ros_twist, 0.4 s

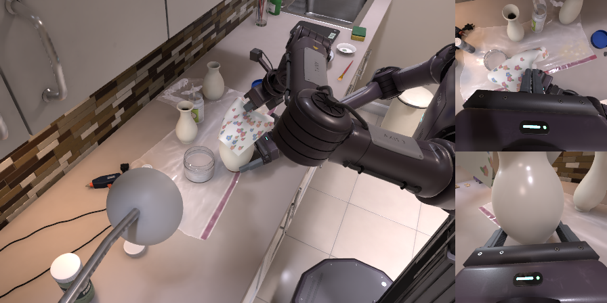R 569 61 40, 62 74 -24, 77 -64 0, 93. L 558 28 222, 53 -17 -83, -31 -95 0, 2. Camera 269 761 827, 30 -64 -71, -88 -47 4

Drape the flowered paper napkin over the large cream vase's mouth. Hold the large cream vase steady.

right_twist: {linear: {x: 0.000, y: 0.000, z: 0.000}, angular: {x: 0.00, y: 0.00, z: 0.00}}
right_gripper: {position: 0.085}
left_twist: {linear: {x: -0.007, y: -0.022, z: -0.039}, angular: {x: 0.00, y: 0.00, z: 0.00}}
left_gripper: {position: 0.000}
